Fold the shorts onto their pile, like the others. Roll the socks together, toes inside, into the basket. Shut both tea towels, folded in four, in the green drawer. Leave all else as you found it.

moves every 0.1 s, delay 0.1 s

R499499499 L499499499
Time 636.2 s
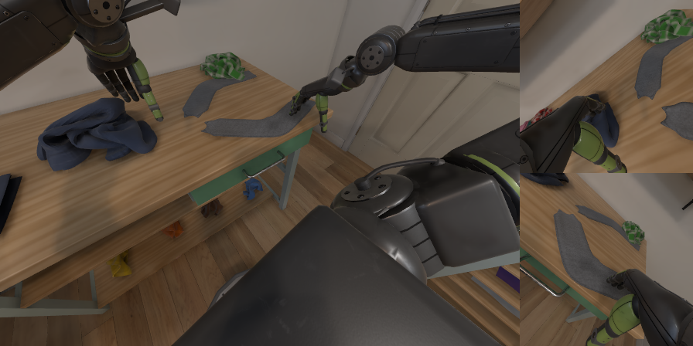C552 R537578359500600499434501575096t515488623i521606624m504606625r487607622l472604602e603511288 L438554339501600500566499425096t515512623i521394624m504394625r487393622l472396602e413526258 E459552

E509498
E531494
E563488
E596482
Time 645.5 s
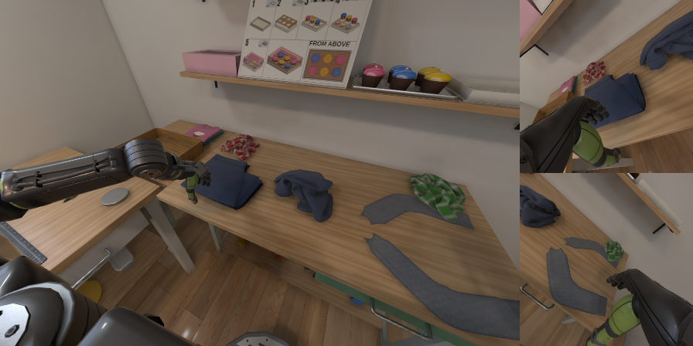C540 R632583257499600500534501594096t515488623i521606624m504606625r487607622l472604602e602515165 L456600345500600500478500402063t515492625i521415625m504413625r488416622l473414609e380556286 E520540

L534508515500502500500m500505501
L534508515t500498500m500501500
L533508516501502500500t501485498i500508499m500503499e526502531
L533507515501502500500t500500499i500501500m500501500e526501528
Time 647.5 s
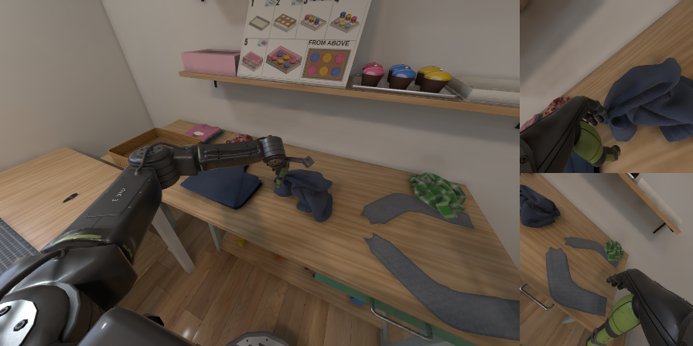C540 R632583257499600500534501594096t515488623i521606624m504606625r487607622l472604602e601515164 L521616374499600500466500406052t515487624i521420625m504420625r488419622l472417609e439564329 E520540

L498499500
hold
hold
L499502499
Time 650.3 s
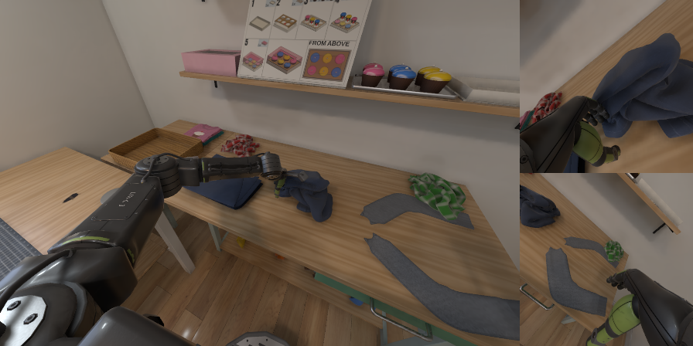C540 R632583257499600500534501594096t515488623i521606624m504606625r487607622l472604602e602515165 L521631375500600500466500406052t515487624i521419625m504420625r488419622l472417609e439571328 E520540

L499505499
L499506500i500500501
L499506500
L498506499
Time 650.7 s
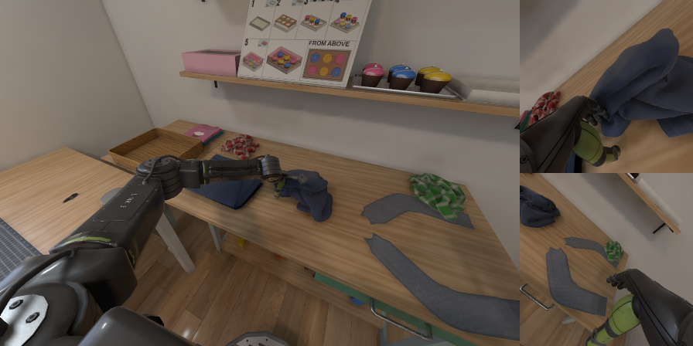C540 R632583257499600500534501594096t515488623i521606624m504606625r487607622l472604602e602515165 L521633375500600500466500406052t515487624i521420626m504420625r488419622l472417609e440572328 E520540

L498499499
hold
L499500500i501499500
hold
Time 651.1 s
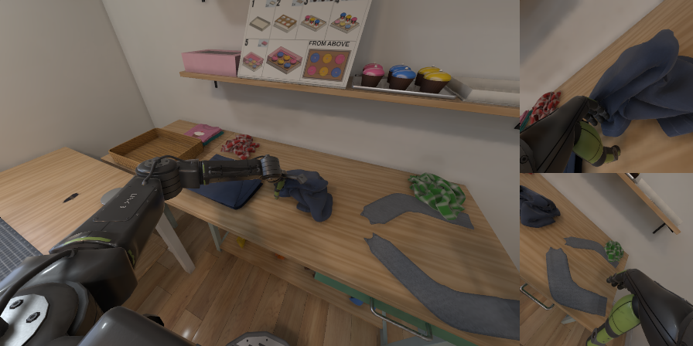C540 R632583257499600500534501594096t515488623i521606624m504606625r487607622l472604602e602515165 L521633375501600500466501406052t515487624i521420626m504420625r488419622l472417609e439572328 E520540

Li500499499
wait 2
Li500499500
L498497499
L498491499
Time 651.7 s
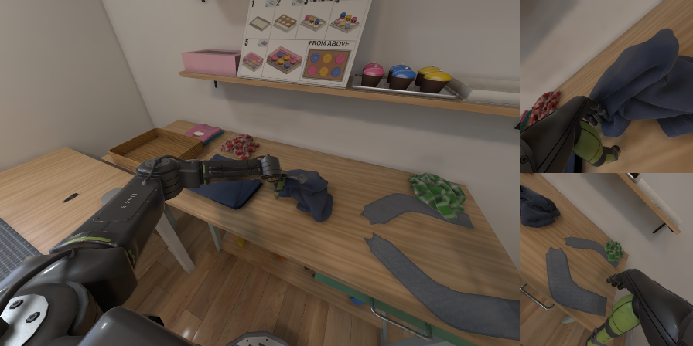C540 R632583257499600500534501594096t515488623i521606624m504606625r487607622l472604602e602515165 L521633375500600500466500406052t515487624i521420625m504420625r488419622l472417609e440572328 E520540

L497485499
L497481499
L496483497499500500500
L495491492
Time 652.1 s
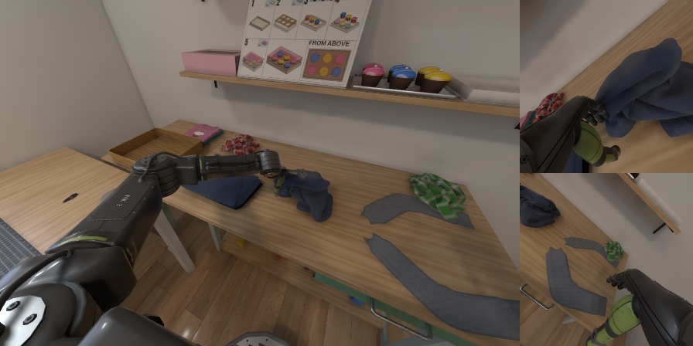C540 R632583257499600500534501594096t515488623i521606624m504606625r487607622l472604602e602515165 L520627374500600500466500406052t515487624i521419625m504420625r488419622l472417609e438570328 E520540

L494498487
L493501484
L493500486
L496500492
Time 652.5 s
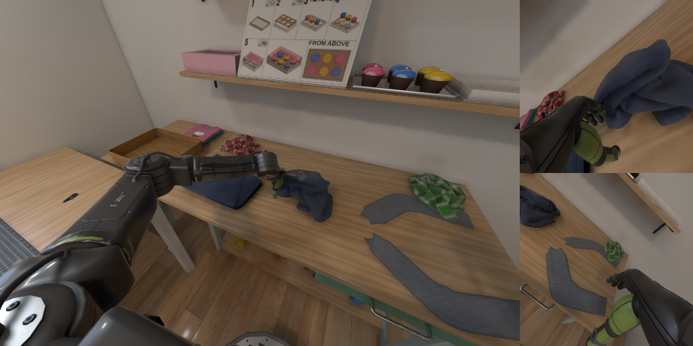C540 R632583257499600500534501594096t515488623i521606624m504606625r487607622l472604602e602515165 L518626369500600499466499406052t515487624i521419625m504420625r488419622l472417609e435570327 E520540

hold
L499500499
hold
hold
L499501500
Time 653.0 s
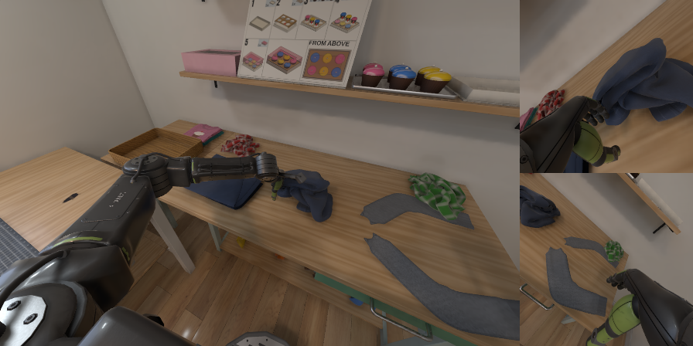C540 R632583257499600500534501594096t515488623i521606624m504606625r487607622l472604602e602515165 L517627368500600499466499406052t515487624i521419625m504420625r488419622l472417609e434570327 E520540

L499504501
L499505501501501500500
L499505501
L500504501
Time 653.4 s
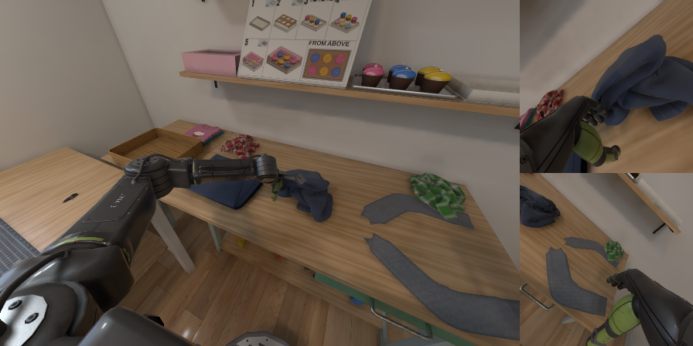C540 R632583257499600500534501594096t515488623i521606624m504606625r487607622l472604602e602515165 L517629368500600500465500406052t515487624i521419625m504420625r488419622l472417609e434571327 E520540

L500504500
L500504500e503499501
L499504501
L499504501
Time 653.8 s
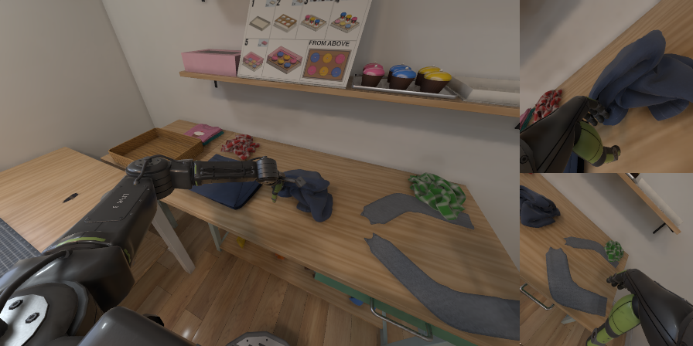C540 R632583257499600500534501594096t515488623i521606624m504606625r487607622l472604602e602515165 L518631369500600500465500406052t515487624i521419625m504420625r488419622l472417609e435571327 E520540

L500505501
L500505501
L499504501
L499504501i500501500
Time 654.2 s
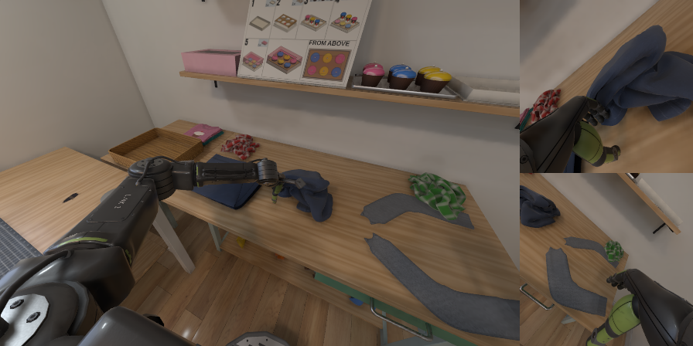C540 R632582257499600500534501594096t515488623i521606624m504606625r487607622l472604602e602515165 L518633370500600500465500406052t515487624i521419625m504420625r488419622l472417609e436572327 E520540

L500505502
L499505502
L499505501i500499501
L498499499
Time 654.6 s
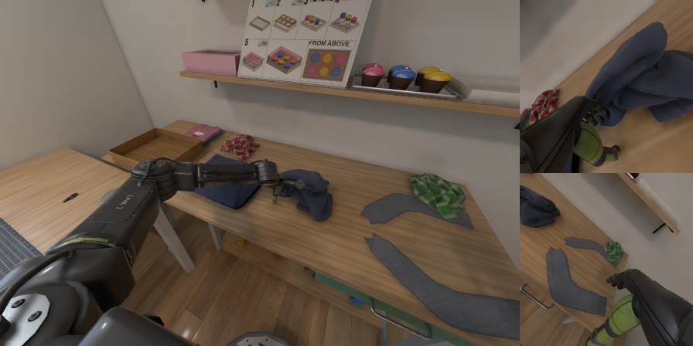C540 R632582257499600500534501594096t515488623i521606624m504606625r487607622l472604602e602515165 L519635371500600500465501406051t515487624i521422625m504421625r488419622l472417609e436573327 E520540

Li500497501m500498501
hold
hold
Li500498500
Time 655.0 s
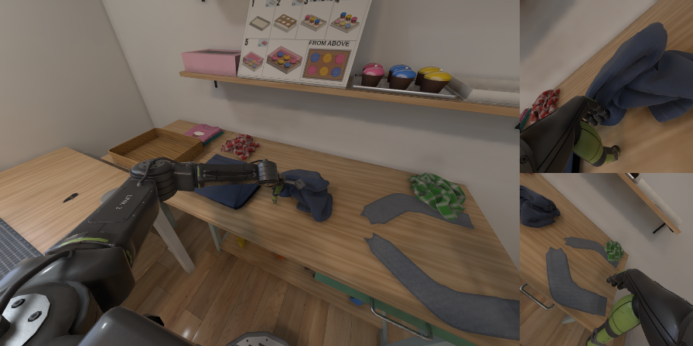C540 R632582257499600500534501594096t515488623i521606624m504606625r487607622l472604602e602515165 L519634370500600500465500406052t515487624i521420626m504420626r488419622l472417609e436573327 E520540

hold
Lt500495500i500505500m500505500r500505500l500506500
hold
Lt500495500i500505500m500505500r500505500l500506500
Lt500496500i500506500m500505500r500505500l500506500
Lt500496500i500506500m500505500r500505500l500506500
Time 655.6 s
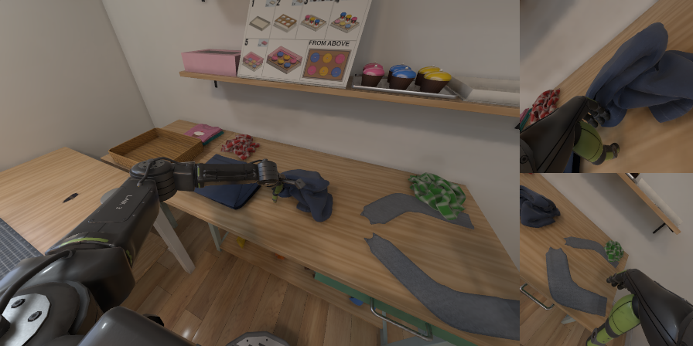C540 R632582257499600500534501594096t515488623i521606624m504606625r487607622l472604602e602515165 L519634371500600500465500406043t515482624i521424626m504424625r488424622l472423609e436573327 E520540

L498501498500500501500t499496500i500507500m500505500r500505500l500505500
Lt499496500i500507500m500505500r500505500l500505500
Lt500496500i500508499m500505500r500505500l500505500
Lt500495500i500508499m500505500r500505500l500505500
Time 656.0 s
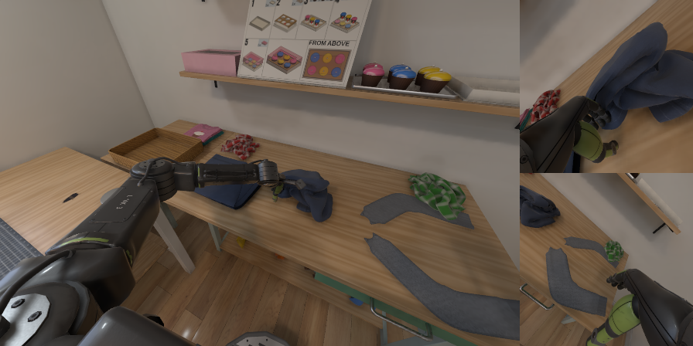C540 R632582257499600500534501594096t515488623i521606624m504606625r487607622l472604602e602515165 L519634371500600501465501406033t515478624i521430626m504430626r488430622l472430609e436573327 E520540

Lt500495500i500508499m500505500r500505500l500505500
Lt500495500m500505500r500505500l500505500
Lt500495500i500506500m500505500r500505500l500505500
Lt500495500i500506500m500505500r500505500l500505500
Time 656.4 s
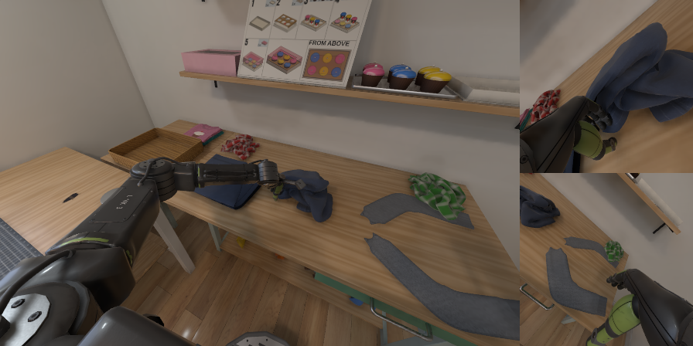C540 R632582257499600500534501594096t515488623i521606624m504606625r487607622l472604602e602515165 L519634370500600501465501406020t515472625i521437626m504437625r488437622l472437609e436573327 E520540

Lt500495500i500506500m500505500r500505500l501505500
Lt500495500i500507500m500505500r500506500l501505500
Lt500495500i500507499m500505500r500506500l500505500
Lt500495500i500508499m500505500r500506500l500505500
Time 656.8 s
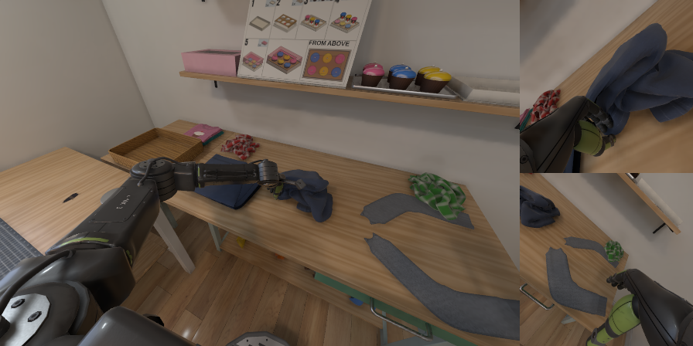C540 R632582257499600500534501594096t515488623i521606624m504606625r487607622l472604602e602515165 L519634371500600501465501406008t515466625i521442626m504444625r488443622l473443609e436573327 E520540

Lt500495500i500508499m500505500r500506500l500505500
Lt500495500i500507498m500505500r500506500l500505500
L498502499t500494500m500505500
L498502499t500493500
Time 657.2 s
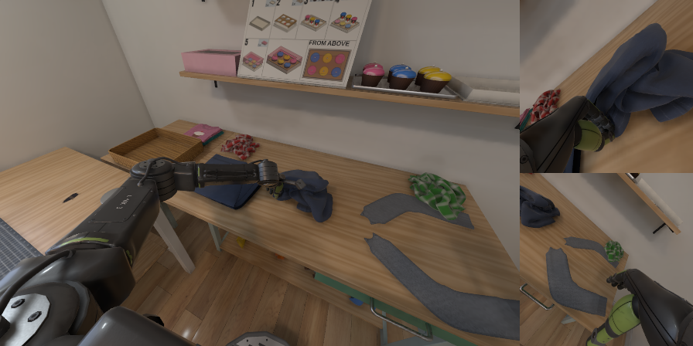C540 R632582257499600500534501594096t515488623i521606624m504606625r487607622l472604602e602515165 L519634370499600501465500406000t515461625i521451625m504450626r487451622l472450609e436573327 E520540

L498502499t500492499
Lt501488496i499506498m500503499
L498503499t503473490i498512495m500506497
Lt505463482i497518491m501509494
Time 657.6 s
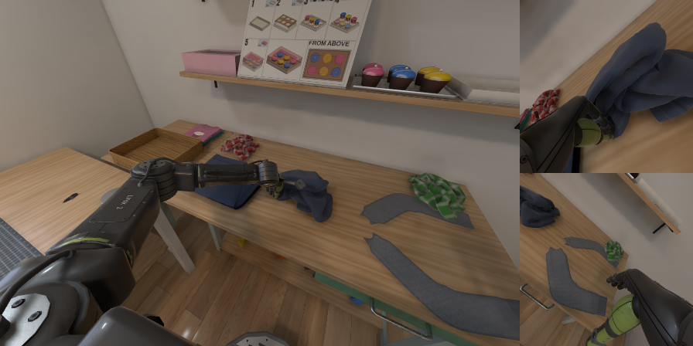C540 R632582257499600500534501594096t515488623i521606624m504606625r487607622l472604602e602515165 L519635371499600501465500406000t514459626i521452625m504453626r488453622l472451609e436573327 E520540

Lt506462481m501510494
Li497519491
hold
hold
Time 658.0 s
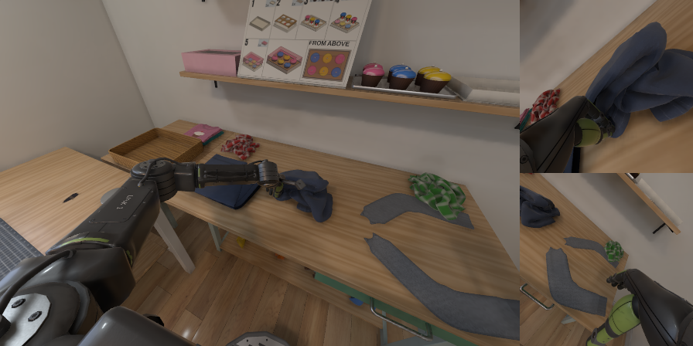C540 R632582257499600500534501594096t515488623i521606624m504606625r487607622l472604602e602515165 L518635371499600501465500406000t514454625i522452625m506452626r488453622l472451609e436573327 E520540

L499503499t505466482
hold
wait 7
L499496499
L499493499499499500500
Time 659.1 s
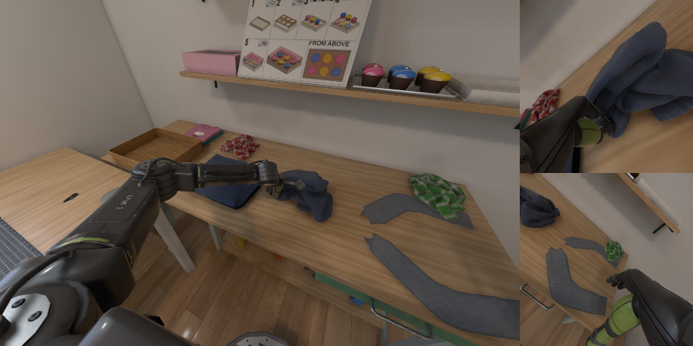C540 R632582257499600500534501594096t515488623i521606624m504606625r487607622l472604602e602515165 L518635371499600501465500406000t515454625i522452625m507452626r488453622l472451609e437573327 E520540

L499491499
L498489499
L498487500500500499500
L498487500
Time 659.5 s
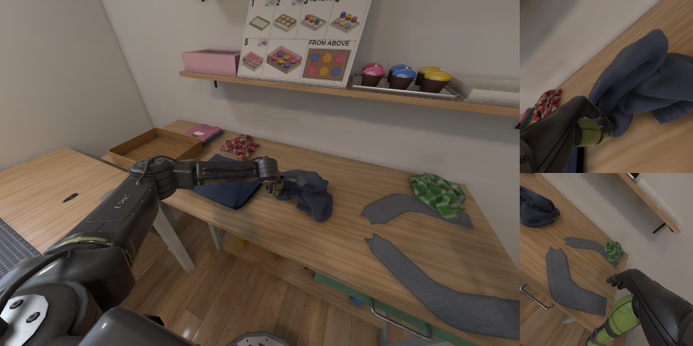C540 R632582257499600500534501594096t515488623i521606624m504606625r487607622l472604602e602515165 L518631370499600500466499406000t515454625i522452625m507452626r488453622l472451609e436572327 E520540

hold
hold
Lt500503500i499498500m497498499r500496500l500496500
hold
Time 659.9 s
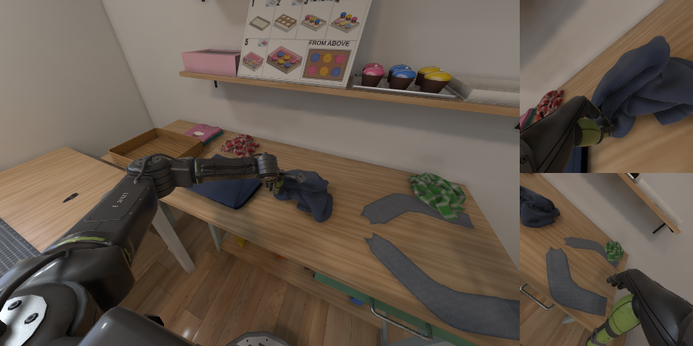C540 R632582257499600500534501594096t515488623i521606624m504606625r487607622l472604602e602515165 L518629370500600500466500406000t515455625i523450626m506451626r488452622l472451609e435571327 E520540

L499498499
Lt502491496i499505498m499502499
Lt502491496
Lt501498499i500502500m500500499
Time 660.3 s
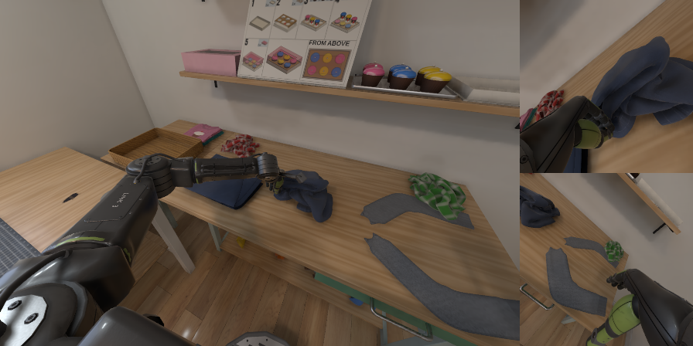C540 R632582257499600500534501594096t515488623i521606624m504606625r487607622l472604602e602515165 L518628370500600500466500406000t514455624i522449625m504450625r488449622l472448609e435571327 E520540

Li500501500m500499500
Lt501499499
Lt501500499i500501499
Li500499500
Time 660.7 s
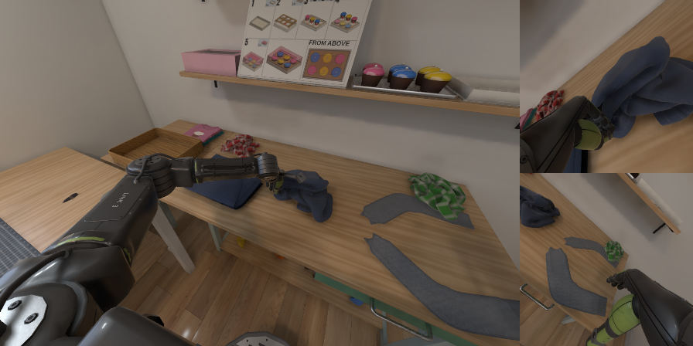C540 R632582257499600500534501594096t515488623i521606624m504606625r487607622l472604602e602515165 L518628370500600500466500406000t513457624i522451625m503449625r488449622l472447609e435571327 E520540

Lt501498499
Lt501496499i500498500m500501500
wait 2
Lt502497499
Lt502498499m501501499
Li501497500
Lt501497499
Lt501496499i501496502
L499499500500504500500t501499499i501494501m500498500r500497500l500497500
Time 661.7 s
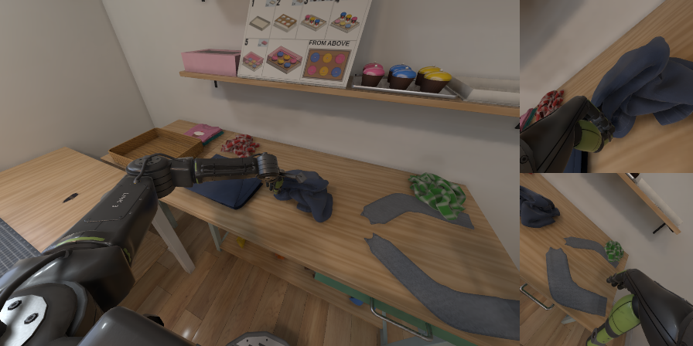C540 R632582257499600500534501594096t515488623i521606624m504606625r487607622l472604602e602515165 L518628370500600500466500406000t512459623i522452625m504450625r488449622l472447609e435571327 E520540

L500498501500511500500t501510501i502487502m500489501r500493500l499491501
L501498501500515500500t500522501i501479501m500485501r500481501l499483501
L501498501500517500500t500522501i500480500m500484500r500479500l500482500
L500497501500517500500i499487499m500488499r500486499
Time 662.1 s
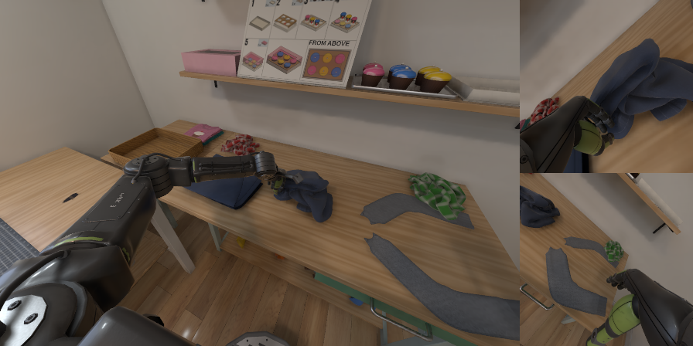C540 R632582257499600500534501594096t515488623i521606624m504606625r487607622l472604602e602515165 L519628371500600499453499412014t513468624i524438627m504440626r487440622l471438610e434570327 E520540

L500497501500517499500t501505500i498495499m500492499r500494499l501493499e495494500
L501497501500516499500
L501497501501516500500i498499499
L501498500501517500500
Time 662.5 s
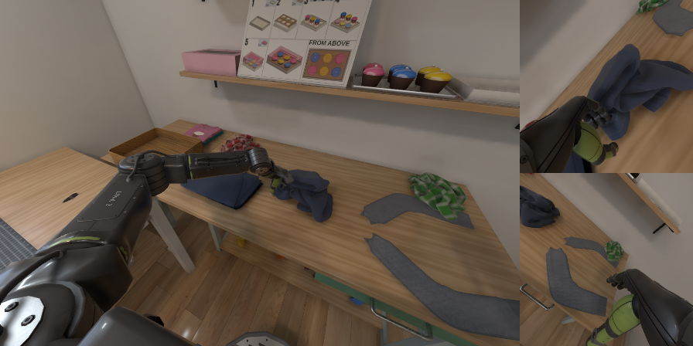C540 R632582257499600500534501594096t515488623i521606624m504606625r487607622l472604602e602515165 L520628371500600499433500426039t514481624i522426626m504427625r487426622l472425609e432568327 E520540

L501498500500517500500i500499500
L501498501500516500500t501499500i500501500
L501498501500517500500
L501498500500517499500
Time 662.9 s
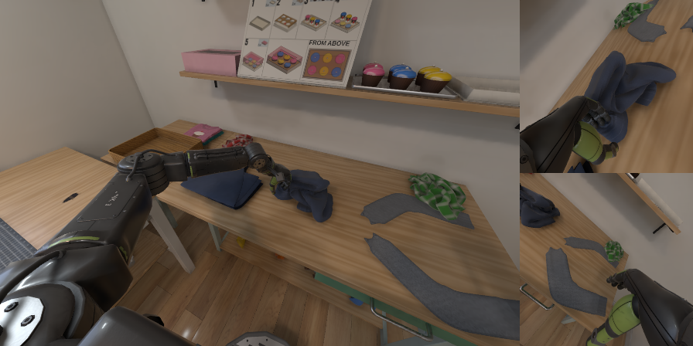C540 R632582257499600500534501594096t515488623i521606624m504606625r487607622l472604602e602515165 L521627372500600500415500447039t515481624i521426625m504427625r487426622l472424609e433569327 E520540

L501497500500517499500
L501499500500516500500
L502501500500515500500
L502502499500515500500
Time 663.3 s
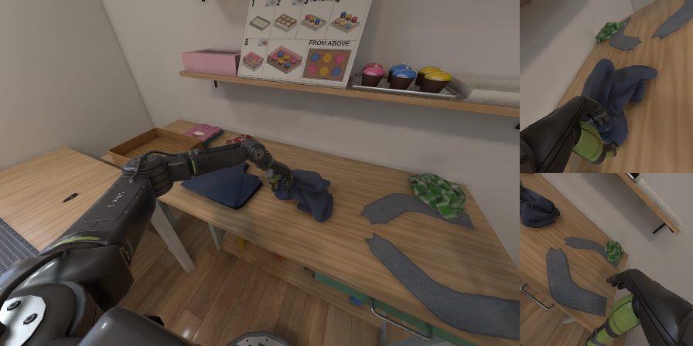C540 R632582257499600500534501594096t515488623i521606624m504606625r487607622l472604602e602515164 L522627372500600500406500467038t515480624i521427625m504427625r487426622l472424609e435570327 E520540

L501502499500515500500
L501502500501515500500
L502503500501514500500
L502503499500514500500m500499501
